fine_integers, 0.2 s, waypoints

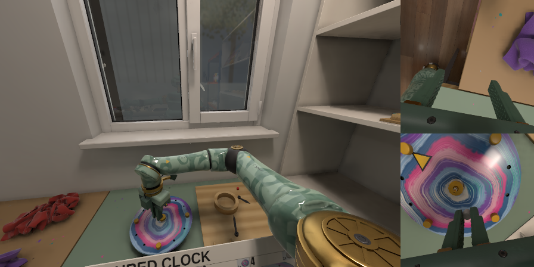R 527 -238 107, -1 0 -100, -98 -20 0, 12. L 585 305 182, 0 1 -100, 78 -63 -1, 70. Base. Camera 161 -70 574, 62 -70 -35, -75 -66 0
52688,-23762,10665,24317,-19883,-113,1170,58497,30547,18201,-28294,-13511,15,7011,0,0,0

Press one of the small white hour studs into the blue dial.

55370,-18983,9461,24377,-19922,-46,655,58481,30540,18195,-28301,-13514,31,7011,-2,-3,-2
